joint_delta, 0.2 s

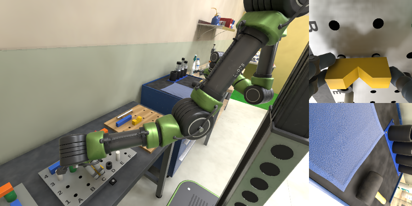R joints 31 -20 137 0 -108 -1, 382 -394 1094, 65 -37 -67, 58 -33 74, 126, tips 0 -75 146, 12 74 147, -12 74 147. L joints 49 17 66 46 -77 122, 460 501 908, -2 -34 -94, 99 -13 3, 63, tips 0 40 145, 12 -39 147, -12 -42 147. Torso joints 802. Base. Camera 80 728 1439, 45 -76 -47, -82 -56 11

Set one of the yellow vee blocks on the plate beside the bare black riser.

R500500500500500500500t500500500i500500500m500500500 L500502491501504495485t500479496i500514498m500521497 B500500500
